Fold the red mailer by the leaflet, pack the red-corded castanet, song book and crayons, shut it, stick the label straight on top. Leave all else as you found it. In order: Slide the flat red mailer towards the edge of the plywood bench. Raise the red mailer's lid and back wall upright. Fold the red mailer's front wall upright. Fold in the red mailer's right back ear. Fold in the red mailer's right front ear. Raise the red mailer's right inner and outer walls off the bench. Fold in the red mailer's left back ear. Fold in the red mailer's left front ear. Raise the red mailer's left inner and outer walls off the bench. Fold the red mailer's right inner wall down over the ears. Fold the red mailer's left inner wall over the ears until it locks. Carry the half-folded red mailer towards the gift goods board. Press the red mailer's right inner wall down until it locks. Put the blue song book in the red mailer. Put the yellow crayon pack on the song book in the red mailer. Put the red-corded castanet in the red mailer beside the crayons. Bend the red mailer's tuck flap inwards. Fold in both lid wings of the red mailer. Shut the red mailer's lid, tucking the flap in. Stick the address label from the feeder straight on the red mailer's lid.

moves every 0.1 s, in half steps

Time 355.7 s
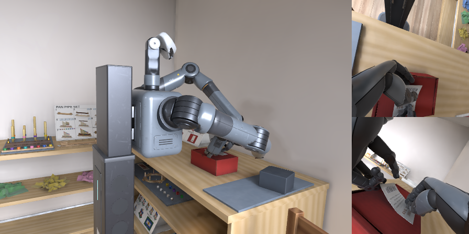C508 R564593576450582528443444560000t517547621i524555626m506554625r487541564e577550471 L547584561496537593539415536026t517473623i525432625m506430625r487460567e517486564

L487498491
L487498491
L487498491
L488500493
L493500498
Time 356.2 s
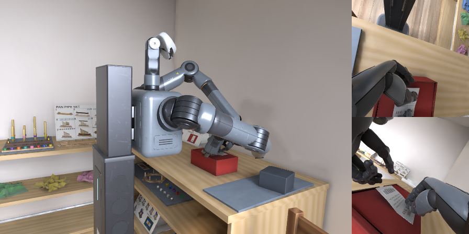C508 R564593576450582528443444560000t517547621i524555626m506554625r487541564e577550471 L543583558496537593539415535024t517473623i525433625m506432625r487460567e516484564

L498502501
hold
hold
R499514504489504493500 L493496512t500501500i500499500
R497508509483506486500m500494498 L483488526t500503500i500498500m500498500
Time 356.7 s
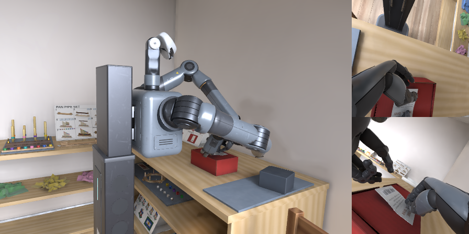C508 R564593576453584526442448563000t517546622i524555626m506554625r487541564e578549471 L542582559496536593539415535025t516474623i525432625m506432625r487460567e516483564

R494504514481508485500t500497501i500496498m500497499 L469482549
R494502514483508486500t500491502i500504500m500504500r500499502 L458482569i500498500m500498500
R497502511489506491500t500487502i501509500m500509501r500499503 L454484585t500502500i500498500m500498500
R497502505t500486501i501510500m500510500 L455488593500504500500i500498500m500498500e441488576
R495506497t499486502i500505499m500506500 L465492598501508502500t500502501i500498500m500497500e436510599
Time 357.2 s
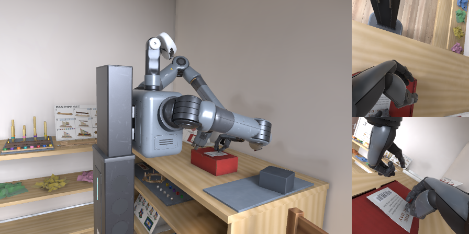C508 R562592579461590520441459570006t517540622i525563625m506561625r487540566e579543472 L531578580498537593539415535032t516477623i526429625m506429625r487460567e503476578

R489506493t499486502 L478496601501512502500t500502501i500498500e431528604
R484508488498502501500t499486502 L492498607501518502500t500503500i500498500m500498500e425536598
R476510484498502499500t500486503 L499498609500522500500t501501500e420538582
R473510481498502499500t500486503 L504498610500524500500t501503500i500498500m500498500e417536571
R471510480t501486503 L503498608502524499500t500501500e422530553
